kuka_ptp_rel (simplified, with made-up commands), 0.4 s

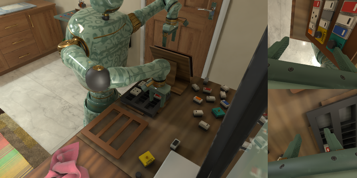R joints 111 24 -103 100 -114 94 -39, 507 -77 101, 0 1 -100, -100 10 0, 57. L joints 156 69 -119 134 154 -114 99, 363 286 250, 0 0 -100, 0 -100 0, 110. Torso joints 213. Base. Camera 814 -682 740, -46 62 -64, 80 60 -1

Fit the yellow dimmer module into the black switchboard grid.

R: PTP_REL {A1 1.46, A2 11.88, A3 -3.01, A4 -5.50, A5 1.74, A6 -0.48, A7 -12.76}
